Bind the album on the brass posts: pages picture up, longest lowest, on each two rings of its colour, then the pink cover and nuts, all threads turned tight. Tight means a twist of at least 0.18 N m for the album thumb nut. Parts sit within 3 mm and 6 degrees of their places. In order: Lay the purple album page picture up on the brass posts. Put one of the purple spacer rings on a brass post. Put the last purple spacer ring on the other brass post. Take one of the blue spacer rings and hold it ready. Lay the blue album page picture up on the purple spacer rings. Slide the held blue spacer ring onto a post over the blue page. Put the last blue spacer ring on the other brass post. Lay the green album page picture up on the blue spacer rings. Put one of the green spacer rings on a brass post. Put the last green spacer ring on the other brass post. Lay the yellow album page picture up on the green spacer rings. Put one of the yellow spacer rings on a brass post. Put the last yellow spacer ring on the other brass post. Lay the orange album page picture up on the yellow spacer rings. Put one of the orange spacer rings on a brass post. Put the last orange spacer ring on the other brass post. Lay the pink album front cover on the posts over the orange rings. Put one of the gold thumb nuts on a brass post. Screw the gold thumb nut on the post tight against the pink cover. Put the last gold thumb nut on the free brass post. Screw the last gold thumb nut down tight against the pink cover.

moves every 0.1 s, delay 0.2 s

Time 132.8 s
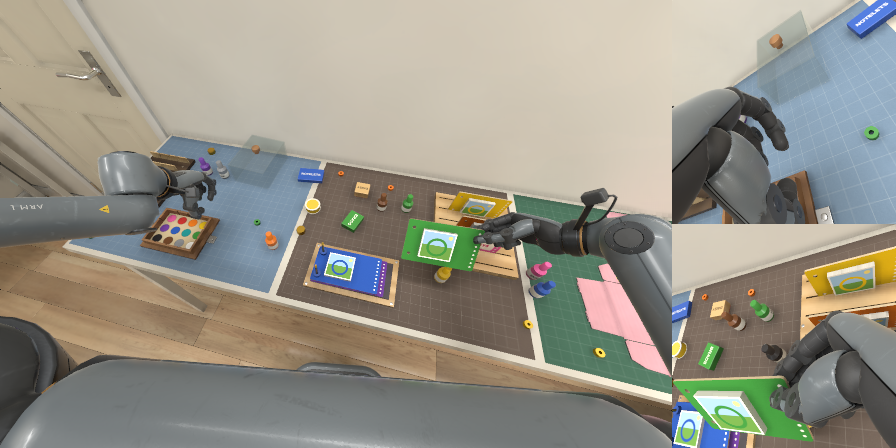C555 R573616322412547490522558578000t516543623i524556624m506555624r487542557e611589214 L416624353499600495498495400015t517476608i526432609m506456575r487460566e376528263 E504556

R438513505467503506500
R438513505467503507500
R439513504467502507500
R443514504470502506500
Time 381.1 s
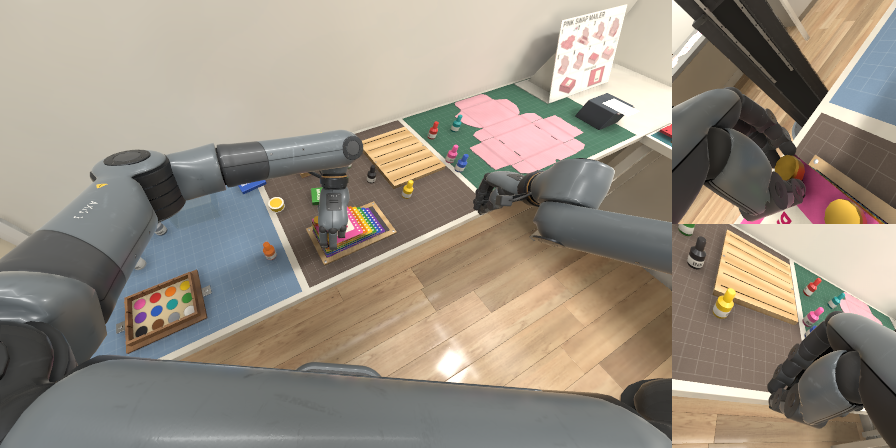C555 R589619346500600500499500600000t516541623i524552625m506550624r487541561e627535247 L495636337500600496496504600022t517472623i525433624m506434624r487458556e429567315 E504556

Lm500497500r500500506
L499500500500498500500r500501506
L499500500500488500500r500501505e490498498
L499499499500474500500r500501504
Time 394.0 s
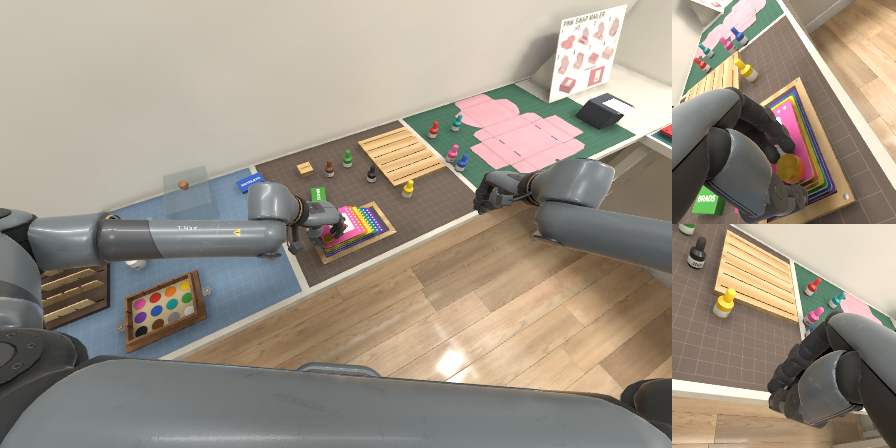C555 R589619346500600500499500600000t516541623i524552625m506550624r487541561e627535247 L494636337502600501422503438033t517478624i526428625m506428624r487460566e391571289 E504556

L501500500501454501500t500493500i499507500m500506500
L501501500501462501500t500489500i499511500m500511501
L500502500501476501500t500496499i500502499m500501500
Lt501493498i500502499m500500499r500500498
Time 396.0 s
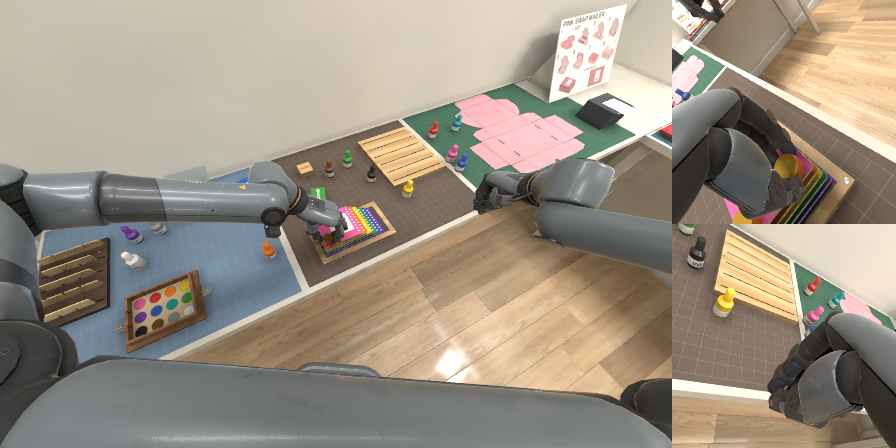C555 R589619346500600500499500600000t516541623i524552625m506550624r487541561e627535247 L494637338503600501400503496018t517470623i525434624m506435623r487458557e395556299 E504556

L501500500499552500500
L501501500499553500500e544510524
L501501500499552500500
L501501499500551501500
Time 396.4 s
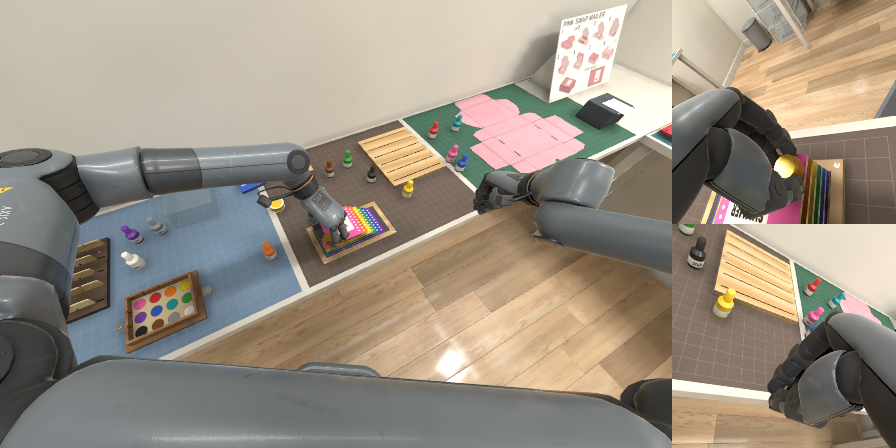C555 R589619346500600500499500600000t516541623i524552625m506550624r487541561e627535247 L494636338503600498420503560019t518469623i525434625m506435624r487458557e408560307 E504556

L501501499500544501500e540502514
L501500499499534501500t499493499i500506499r500499499
L500499499499520500500t500498500i500502500m500501500r500499500
L500499499500508500500t500501500i500499500m500499500r500501500
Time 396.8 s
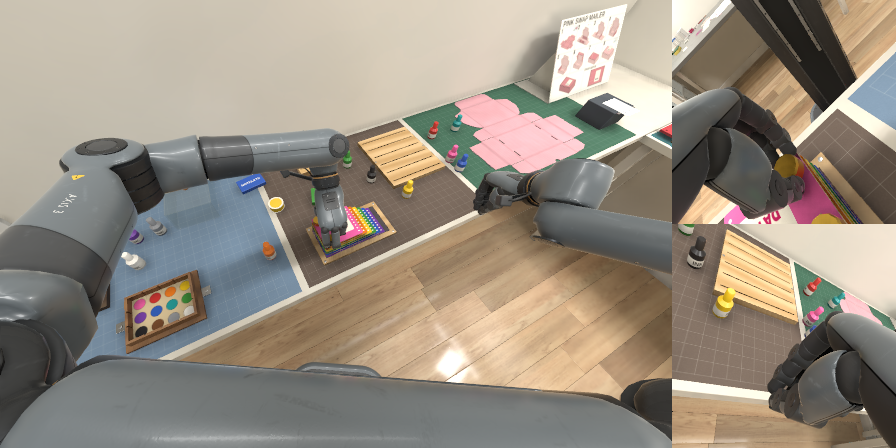C555 R588620346500600500499500600000t516541623i524552625m506550624r487541561e626535247 L494637337501600497479503598018t518469623i525434625m506435624r487458557e425561315 E504556

Li500499500m500498500r500501501
Lt500501500i500498500m500498500
Lt500501500i500498500m500497500
Lt500503500i500497500m500497500
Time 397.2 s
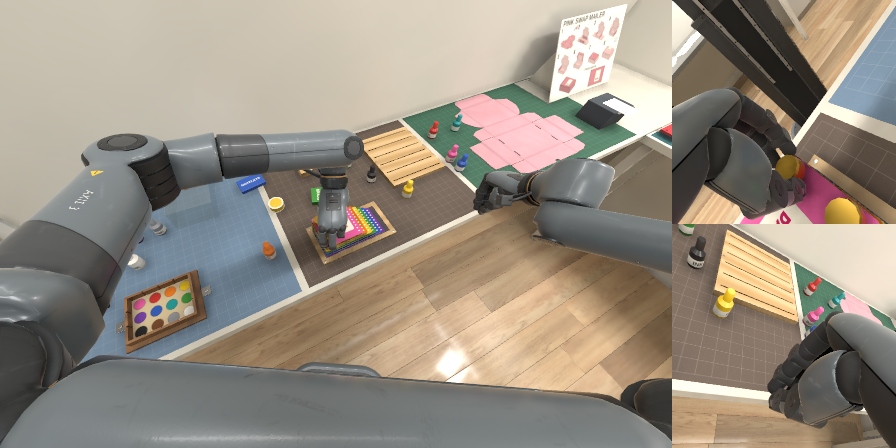C555 R589619346500600500499500600000t516541623i524552625m506550624r487541561e627535247 L495636337500600497497503600022t518472623i525432625m506434624r487458557e429561316 E504556

hold
Lt500503500r500500501
L500499500t499503500i500499500m500499500r500501505
L501499500m500499500r500501505
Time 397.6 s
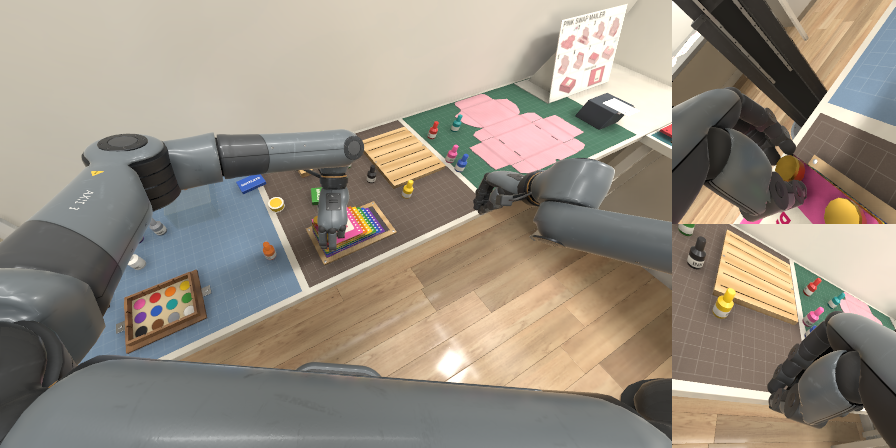C555 R589619346500600500499500600000t516541623i524552625m506550624r487541561e627535247 L495636337500600497497503600027t518474623i526430625m506431624r487458558e429561316 E504556

Lt499502500r500501506
Lm500499500r500501504
Lr500500503
Lr500500502
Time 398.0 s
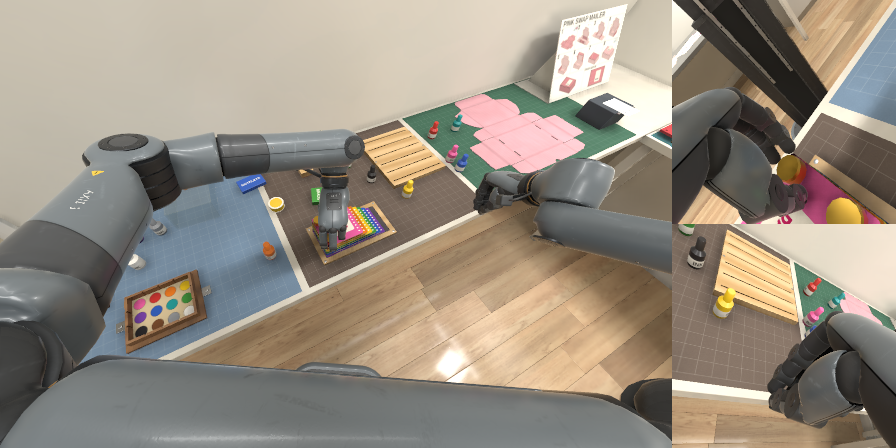C555 R589619346500600500499500600000t516541623i524552625m506550624r487541561e627535247 L495636337500600497497503600032t517477623i526429625m506429624r487460564e430561316 E504556

L499500499500493500500
L499500499500481500500
L498500500500468500500e472497492
L498499500500457500500
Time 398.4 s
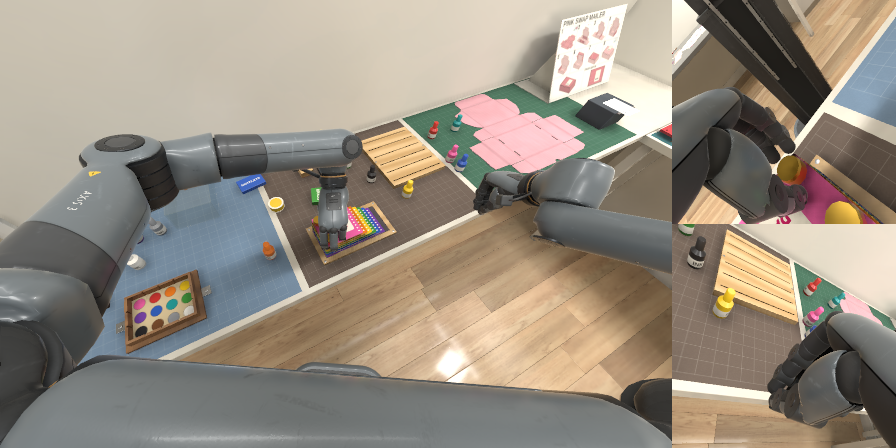C555 R588619346500600500499500600000t516541623i524552625m506550624r487541561e626535247 L495636337500600497489503599032t517478623i526429625m506429624r487460567e428561316 E504556

L498500499500451500500
L499500499500449499500e455493479
L499500499500448499500
L499500499500448500500
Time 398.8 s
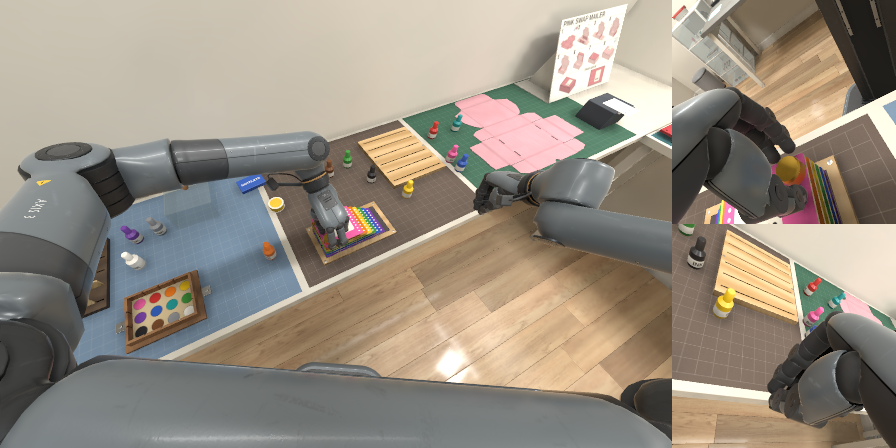C555 R589619346500600500499500600000t516541623i524552625m506550624r487541561e627535247 L494636337502600498432503573032t517478623i526429625m506429624r487460567e414561311 E504556

L499500499501452500500
L500500499501459499500
L501499499500465499500
L501500498500466499500
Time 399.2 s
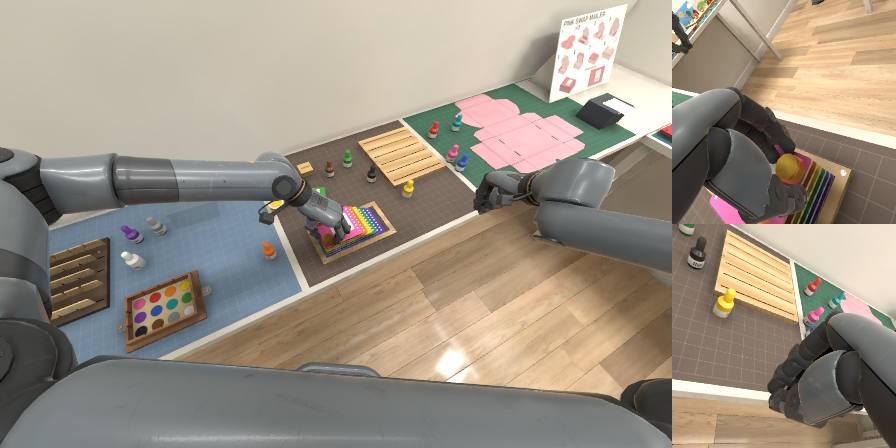C555 R589619346500600500499500600000t516541623i524552625m506550624r487541561e627535247 L494636338502600500400502509032t517478623i526429625m506429624r487460567e399555302 E504556

L501500498501466500500
L501500498501465500500
L500500499501461500500
L500500499501455500500
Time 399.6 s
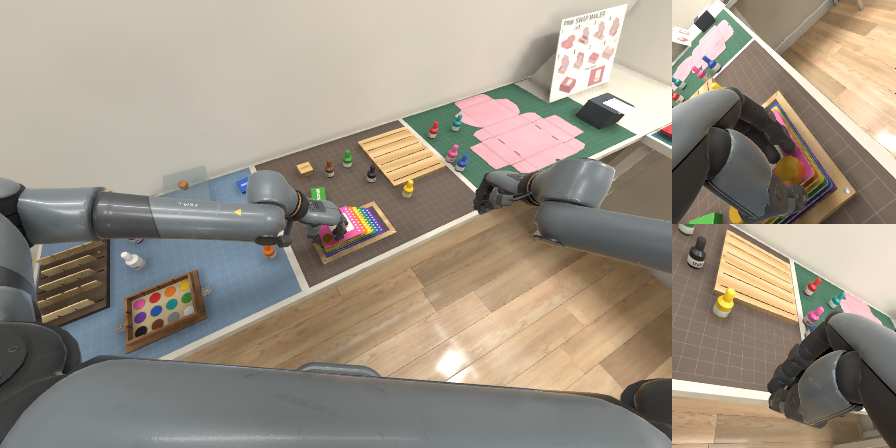C555 R589619346500600500499500600000t516541623i524552625m506550624r487541561e627535247 L494636337502600501409502460032t517478623i526429625m506429624r487460567e392559295 E504556

L501500500501450500500
L502499500502448500500
L501500500502452500500t500495500i499506499m500505500e531541499
L500502500501461501500t500489500m500510500
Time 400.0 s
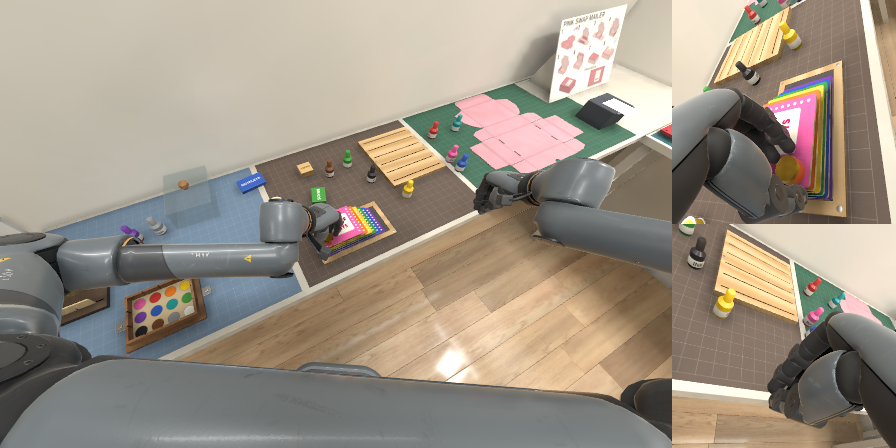C555 R589619346500600500499500600000t516541623i524552625m506550624r487541561e627535247 L494636337502600502446502416032t517478623i526429625m506429624r487460567e394578287 E504556

L500503500500474501500i499506500m500510501
L500502499500488501500t500499500i500501500m500504500
Lt501498499m500500499
L500502500t502492498i500503499m500503498r500500498
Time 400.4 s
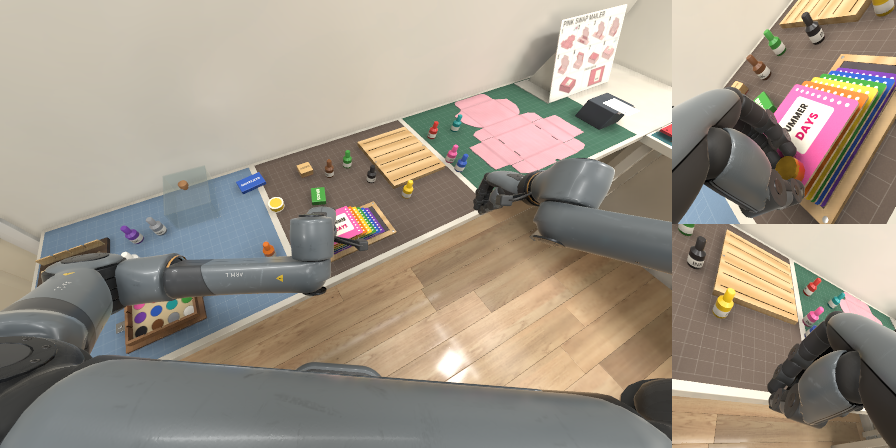C555 R588619346500600500499500600000t516541623i524552625m506550624r487541561e626535247 L494636337501600503500503400021t516472624i525434625m506435625r487460567e405592287 E504556

L500501500500508501500t502488496i500506498m500505497r500500497
L500501500500520500500t501488497m500506498r500500497
L499501500500532500500t501488497i499506499m500507498r500500497e472472499
L499501501500543500500r500500497
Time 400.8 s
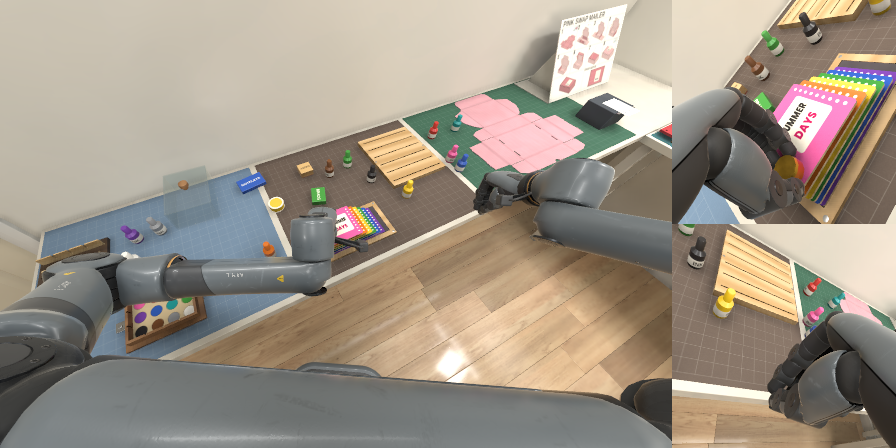C555 R589619346500600500499500600000t516541623i524552625m506550624r487541561e627535247 L494637337500600504494504400019t517471623i525434624m506435624r487460564e405592287 E504556

L499501501500550500500r500500497
L499502500499552500500t499489497r500500497
L500501500499548499500
L500501501499541499500t499489497r500499497e500453522
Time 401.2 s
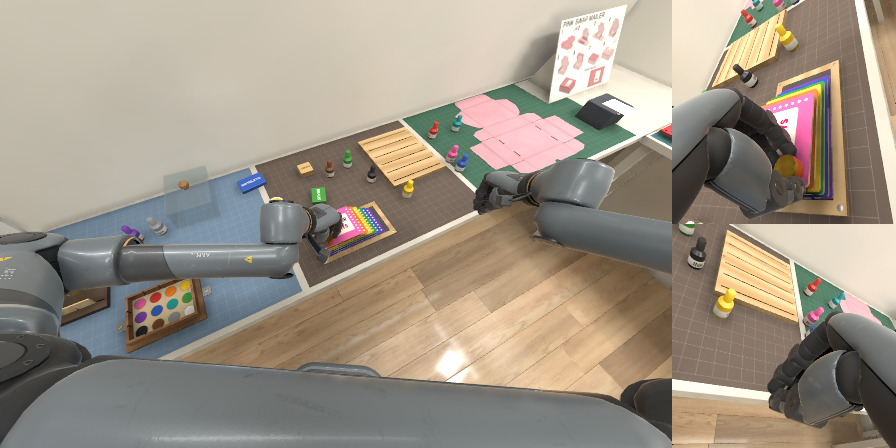C555 R589619346500600500499500600000t516541623i524552625m506550624r487541561e627535247 L494637337501600503436503424019t518470623i525434625m506436625r487460561e394578287 E504556

L500501501499536499500
L499501501500534500500
L499501501500532500500t500488497r500499499
L500501501500531500500e518488518
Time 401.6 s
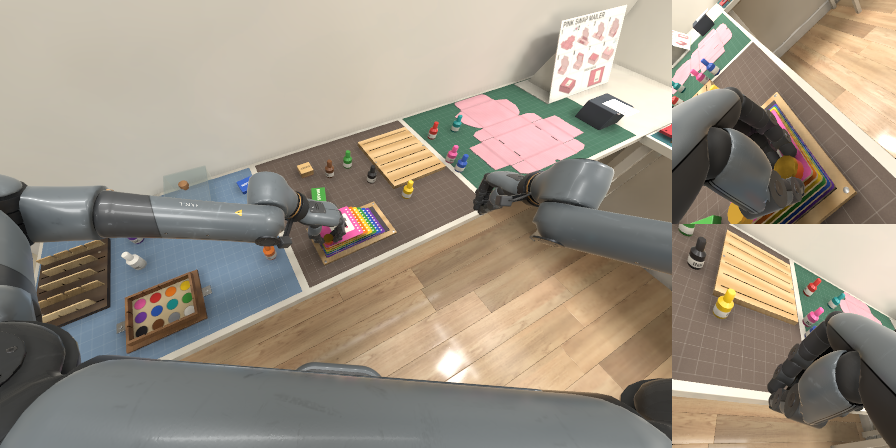C555 R589619346500600500499500600000t516541623i524552625m506550624r487541561e627535247 L494637337503600501404503473019t517471623i525435625m506436625r487459557e393558296 E504556

L501501501499534501500e516513512
L500501501499542501500
L501501501499549500500
L502500501499552500500
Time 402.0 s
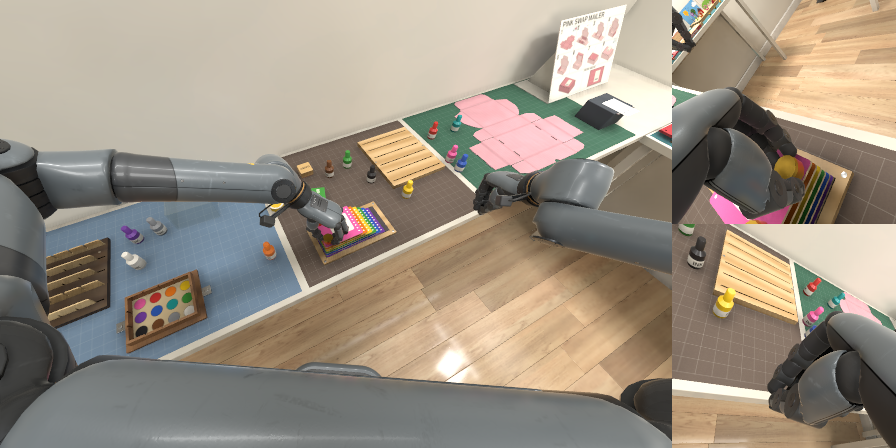C555 R589619346500600500499500600000t516541623i524552625m506550624r487541561e627535248 L494637338503600500402503522019t517471623i525435625m506436625r487458557e399552303 E504556

L502501500499552500500e543511522
L502501500499552500500
L502501500499550500500t498489497i500506498r500499500
L502501499499542500500e538503512
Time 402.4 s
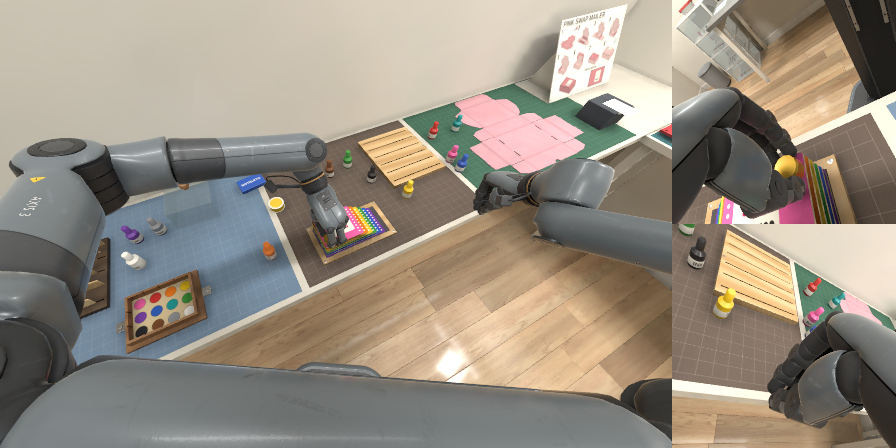C555 R589619346500600500499500600000t516541623i524552625m506550624r487541561e627535247 L494636337502600498443503582018t518470623i525434625m506436625r487458557e413559311 E504556

L501500499499531500500t498493498i500504499m500504498
L501499499499517501500t500498500i500501500m500501500r500501500
L501499499500507501500t500501500i500499500m500499500
L500499499t500501500i500499500m500498500
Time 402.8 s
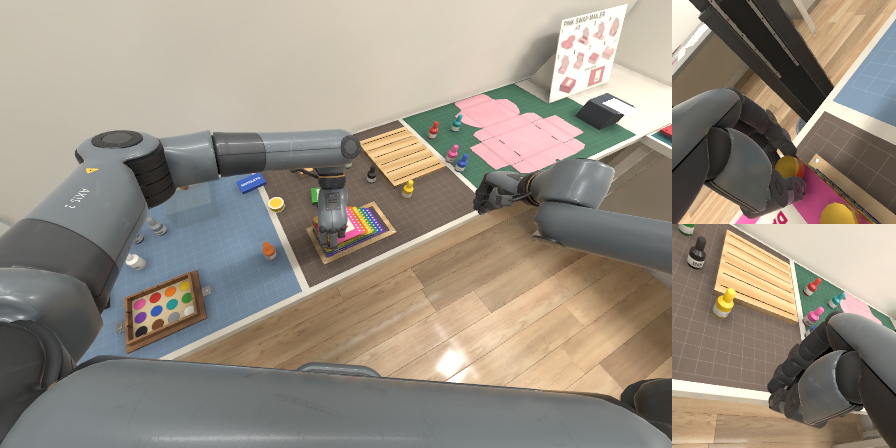C555 R589619346500600500499500600000t516541623i524552625m506550624r487541561e627535247 L495636337501600496494504600019t518471623i525434625m506436625r486457557e428560316 E504556

Lt500502500i500498500m500498500
Lt500502500i500498500m500497500
Lt499505500i500495500m500494500r500501502
Li500497500r500501505
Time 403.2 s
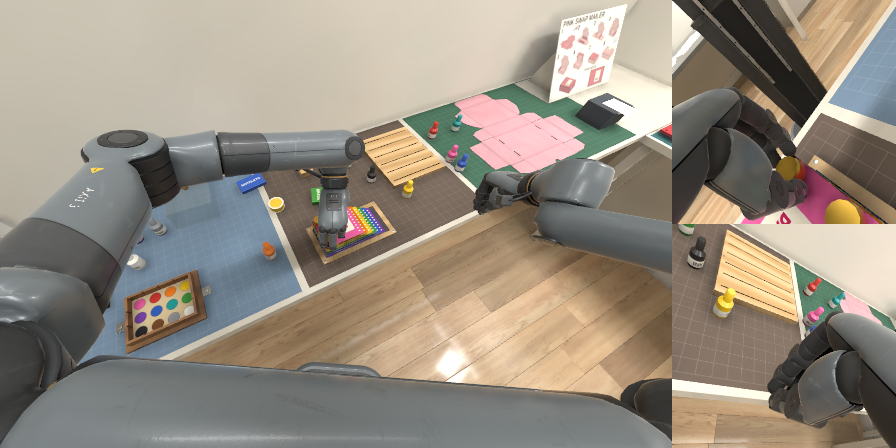C555 R589619346500600500499500600000t516541623i524552625m506550624r487541561e627535247 L495636337500600497497503600024t519473624i525432625m506434625r487458557e430560317 E504556

Lr500501507
Lt499501500
L500500500500494500500r500500505
L500499500500481500500
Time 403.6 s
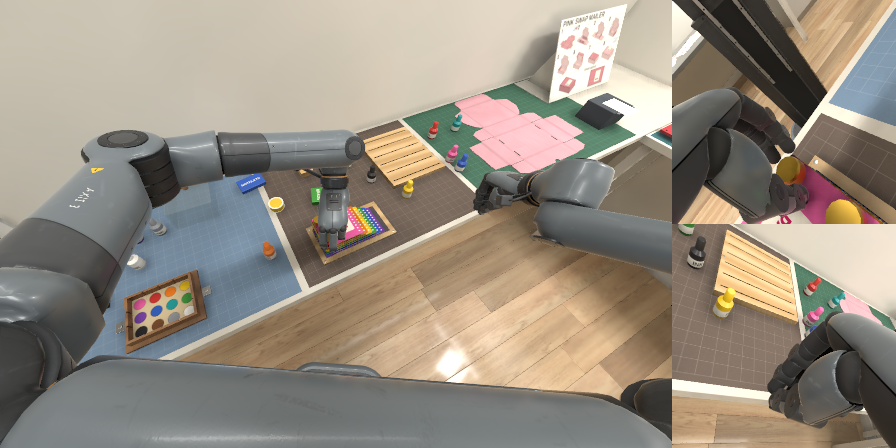C555 R589619346500600500499500600000t516541623i524552625m506550624r487541561e627535247 L495636337500600497497503600033t518478624i526428625m506428625r487460563e430560317 E504556

L499499500500466500500r500500502e471498492
L498500500500453500500
L498500500500446500500e452494481
L498500499500444500500
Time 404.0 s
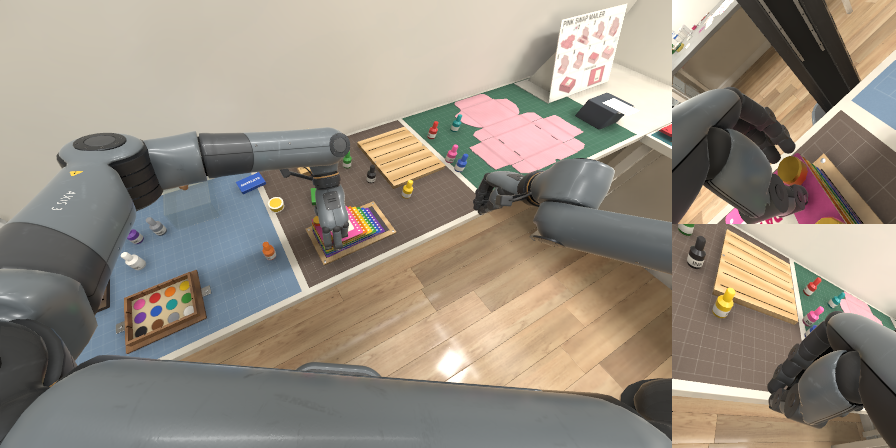C555 R588620346500600500499500600000t516541623i524552625m506550624r487541561e626535247 L495636337501600497462503592033t517478624i526428625m506428625r487460566e423560315 E504556

L498500499501447499500
L499500499501453499500e467480481
L500500499500457500500
L500500500500461500500
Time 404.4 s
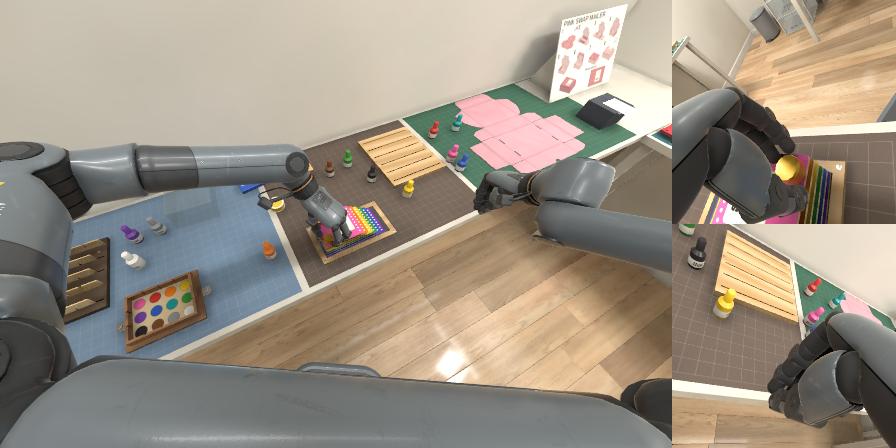C555 R589619346500600500499500600000t516541623i524552625m506550624r487541561e627535247 L494636338502600499407503538033t517478624i526428625m506428625r487460566e405557306 E504556

L500500499500467499500
L501499497501470499500e483511483
L501500497501471499500e483533477
L501500498501466500500
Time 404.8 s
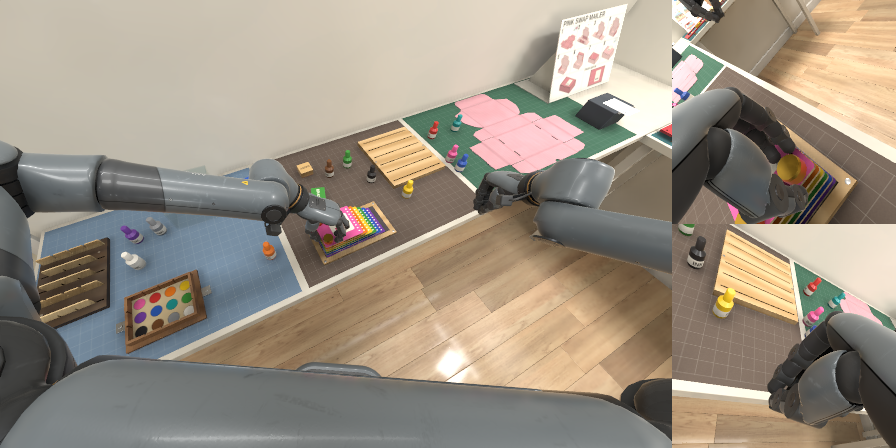C555 R589619346500600500499500600000t516541623i524552625m506550624r487541561e626535247 L494636338503600500401503485033t517478624i526428625m506428625r487460566e396550301 E504556

L500500499501459500500
L500500500501454500500
L501500500501448500500
L501500500501448500500t500495500i499506500m500505500
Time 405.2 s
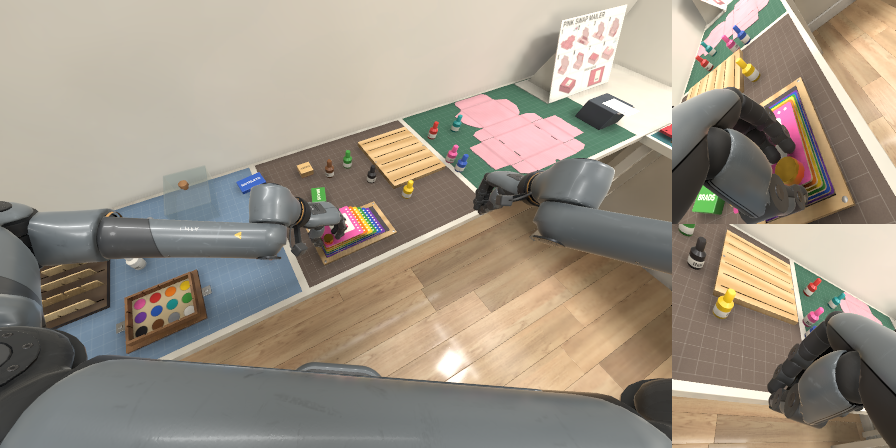C555 R589619346500600500499500600000t516541623i524552625m506550624r487541561e627535247 L494636337502600501418503443033t517478624i526428625m506428625r487460566e391566291 E504556

L501501500501455500500t500490500i499511500m500511500
L500502500501468501500t500497499i500502499m500503499
L500503500501484501500t500492498i500504498m500503498r500500498
Lt502486496i500506498m500505497r500500497
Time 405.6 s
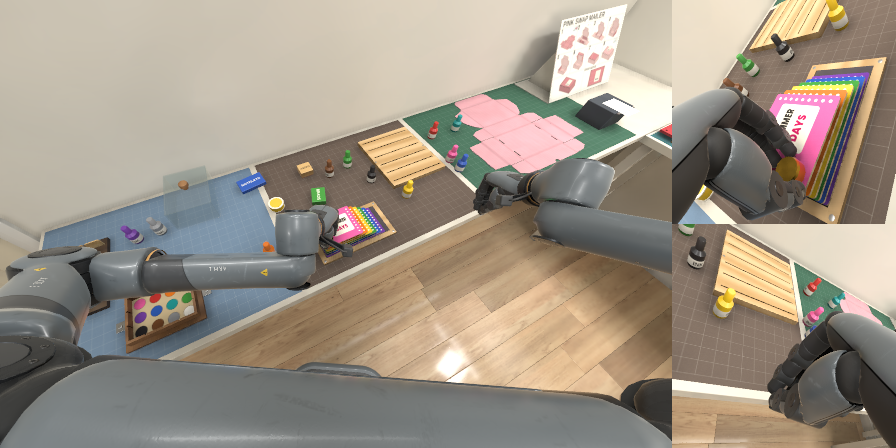C555 R589619346500600500499500600000t516541623i524552625m506550624r487541561e627535247 L494636337502600503476503403024t517473624i525433625m506433625r487460566e399586286 E504556

L499501500500500501500t502483495i499508498m500507497
L499501500499506501500i499508498m500507498r500500497
L500501500499519500500i499509498r500500497e485483501
L500501500500533500500
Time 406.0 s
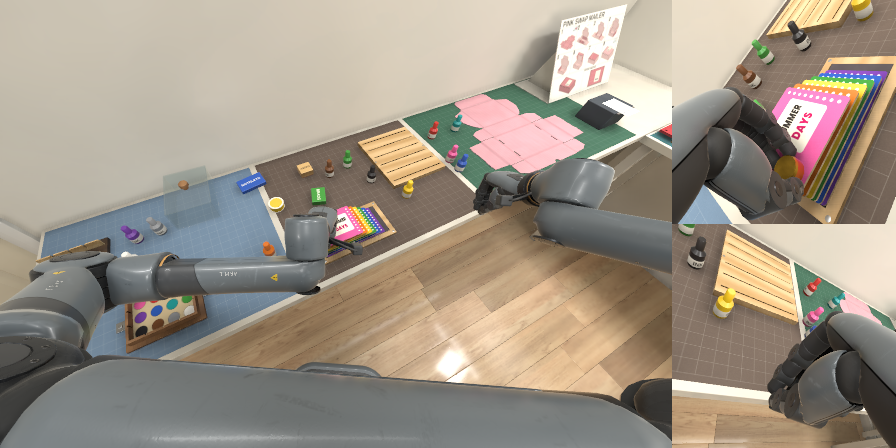C555 R589619346500600500499500600000t516541623i524552625m506550624r487541561e627535247 L494637337501600504489504401019t517470623i525434624m506435624r487460564e403590286 E504556

L499501500500545500500r500500497
L499501500499551500500e478452509
L500501501499550499500
L500501501499546499500t500485496m500507497r500499498
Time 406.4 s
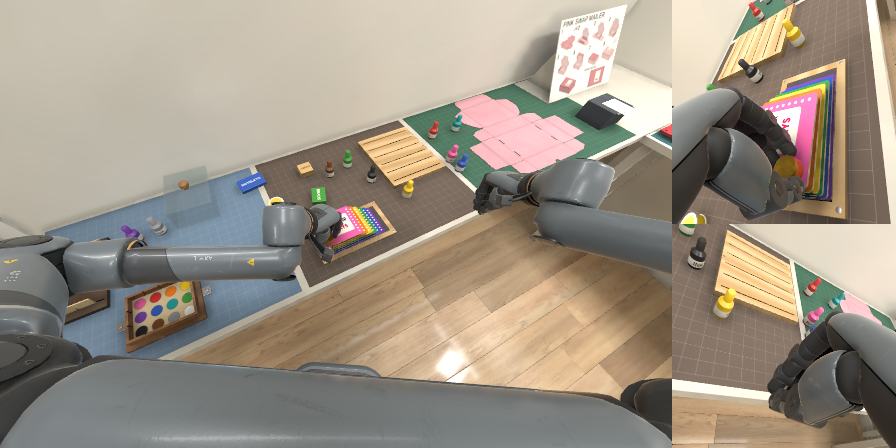C555 R589619346500600500499500600000t516541623i524552625m506550624r487541561e627535247 L494637337501600503440503420018t518470623i525434625m506435624r487459560e395579287 E504556

L500501501500541499500
L500501501500535500500
L499501501499531501500m500505498r500499499
L499501502499532501500e519484520
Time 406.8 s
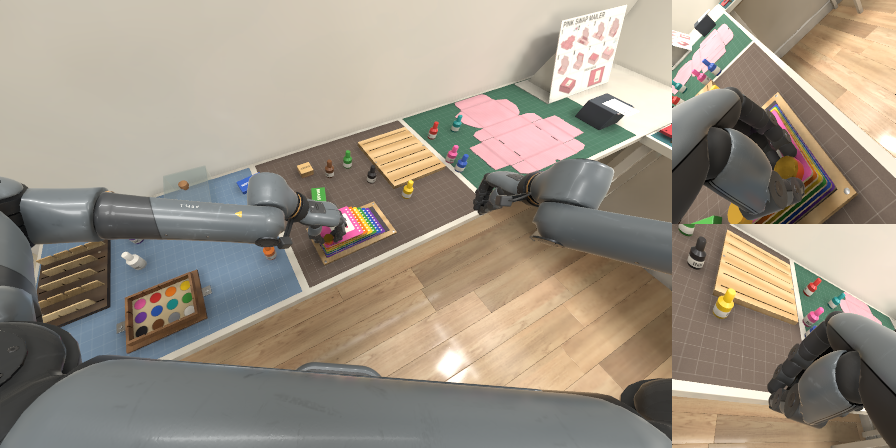C555 R589620346500600500499500600000t516541623i524552625m506550624r487541561e627535247 L494637337504600502404504473018t517471623i525435624m506436623r487459558e393559295 E504556

L500501501500536501500e516512512
L501500500500539500500
L501500501499544500500
L502501501499550500500
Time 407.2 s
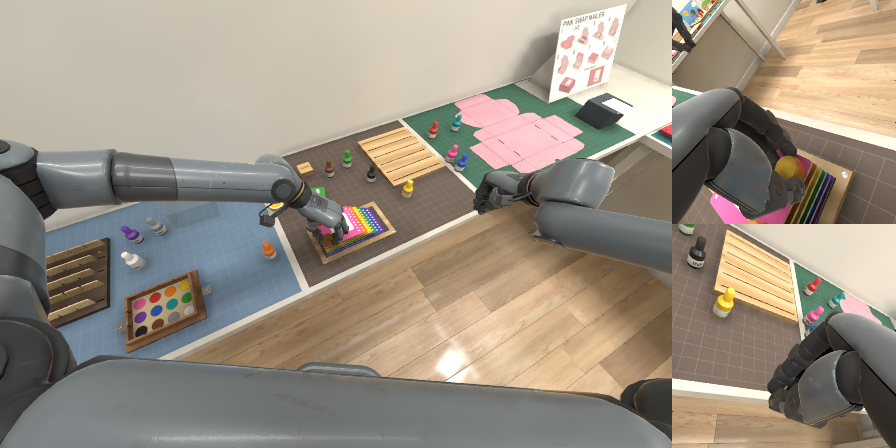C555 R589619346500600501499499600000t516541623i524552625m506550624r487541561e626535247 L494637338503600500402503522018t517471623i525435625m506436624r486458557e399553303 E504556

L502501500499555500500
L502501500499557500500
L502501500499553501500e549504519
L502501499499544501500
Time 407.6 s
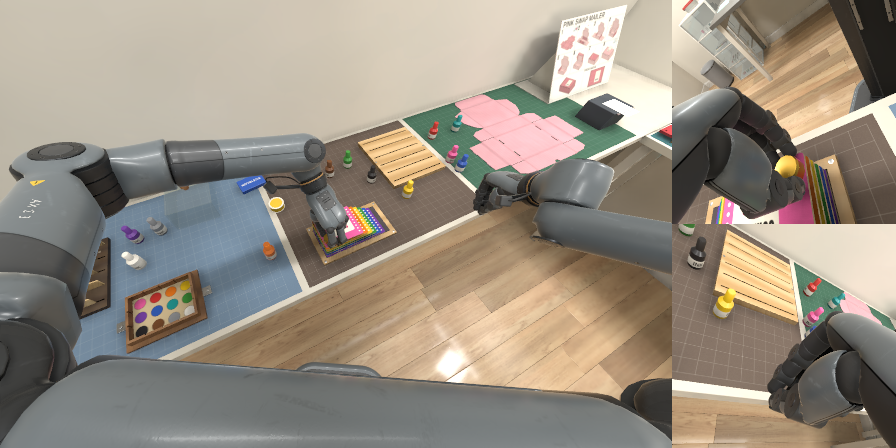C555 R589620346500600500499500600000t516541623i524552625m506550624r487541561e627535247 L494637338503600498434503575018t518470623i525434625m506436624r486458557e413560311 E504556

L502500499500531500500t499492498i500505499m500503499
L501499499500516500500t499499500i500501500m500501500
Lt499501500i500499500m500499500
L500499499t499501500i500499500m500498500
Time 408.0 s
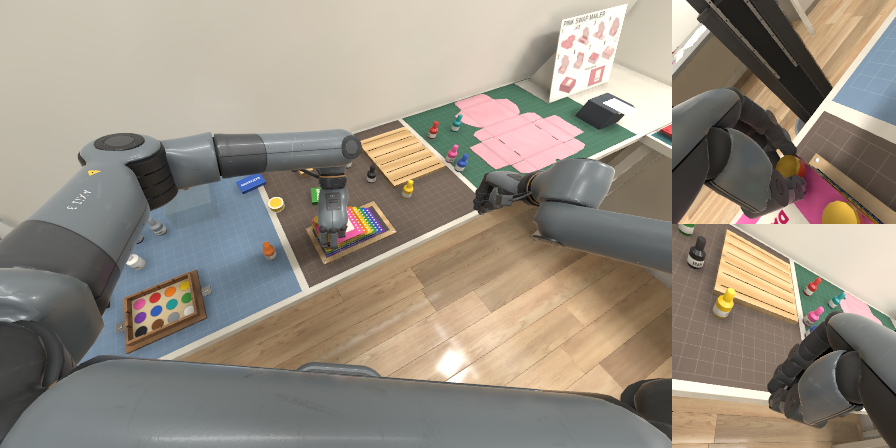C555 R588619346500600500499500600000t516541623i524552625m506550624r487541561e626535247 L495636337501600497495503600019t519470623i525433625m506436624r486458557e428561316 E504556

Lt499502500i500498500m500497500
Lt500502500i500498500m500497500
Lt499505499i500496499m500496500r500501503
Lt499505500m500496501r500502506
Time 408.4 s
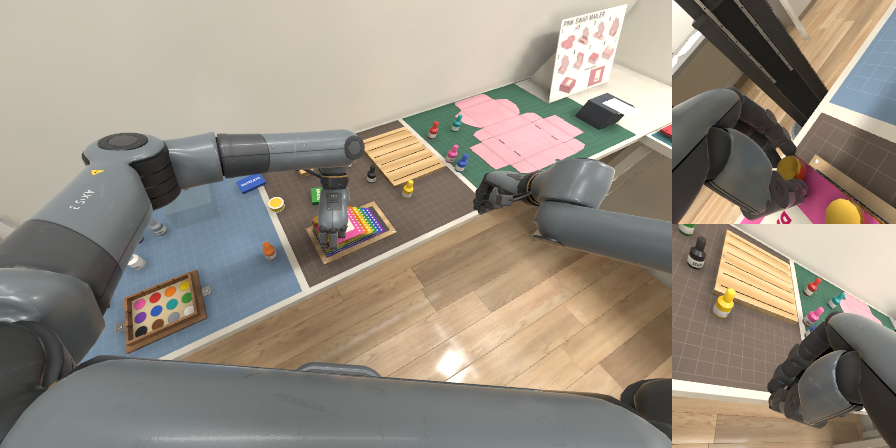C555 R589619346500600500499500600000t516541623i524552625m506550624r487541561e627535247 L495636337500600497496503600024t519473624i525431625m506433624r486458557e430561317 E504556

Lt499503500r500502506
R492501500500499502500 L499500500500493500500m500498500r500501506
R479502501500498504500 L499499500500481500500
R462504502500496506500 L499499500500467500500t499500500r500500503e473497493
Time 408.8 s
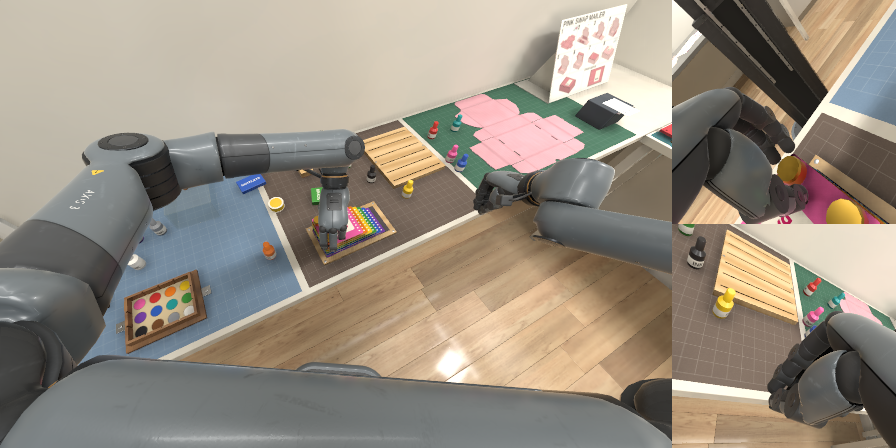C555 R588619346500600500499500600000t516541623i524552625m506550624r487541561e627535247 L495636337500600497495503600033t518478623i526428624m506429625r487460563e430561317 E504556

R447506503500494508500 L498500500500457500500
R440507504500494510500 L497500500500452500500
R437507504500494510500e495526526 L498500500500450500500e455492479
R437507504500494510500 L499500499500455499500
